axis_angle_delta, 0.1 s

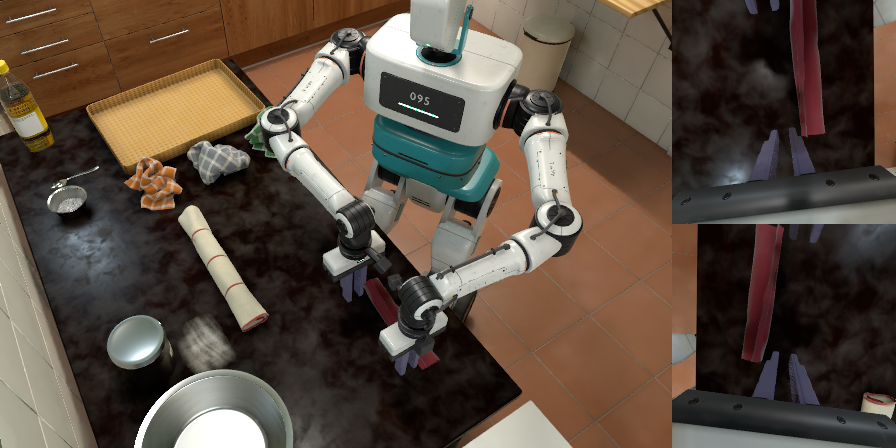R 494 34 807, -1 0 -100, 89 -45 -1, 20. L 588 218 802, 0 0 -100, -89 46 0, 20. Base. Camera 1124 366 1897, -55 -33 -77, -51 86 0

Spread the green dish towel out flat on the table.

right position: -0.1 -0.3 1.8; rotation: -0.24 -0.97 0.00 0.7; gripper: 5.0
left position: -0.1 -0.3 1.7; rotation: 0.51 -0.86 0.00 0.5; gripper: 5.0
base: 0.0 0.0 0.0
